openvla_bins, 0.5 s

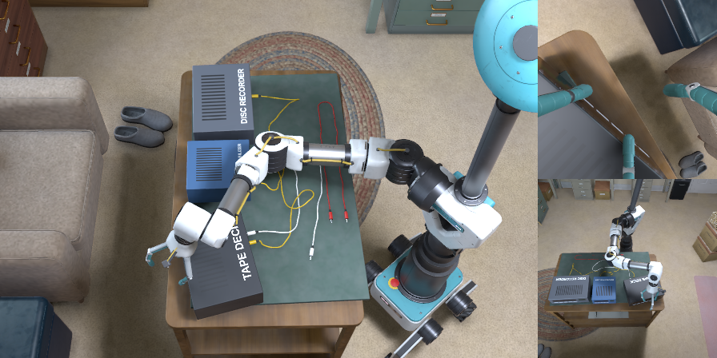R -281 252 1782, -29 50 81, -50 -80 31, 88, tips 0 -56 200, 49 29 199, -32 21 199. Base. Camera 1785, 2 -50 -86

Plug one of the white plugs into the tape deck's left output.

128 128 128 128 128 128 191 128 128 128 128 128 128 128 128 128 128 128 128
